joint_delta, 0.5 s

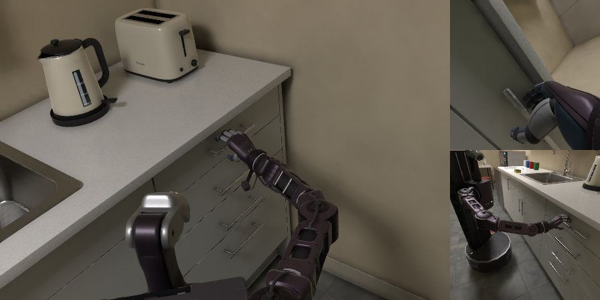R joints 82 35 -89 52 -141 -24 -137, 753 -143 801, 76 46 -46, 33 33 88, 48, tips 12 10 103, 19 73 104, 3 67 105, -11 67 102, -23 70 92. Torso joints 363. Camera -482 -104 1597, 84 -3 -54, -11 -99 -12

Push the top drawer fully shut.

R478678530707511526474496t501500501i499495501m500500500r500501500l500500500
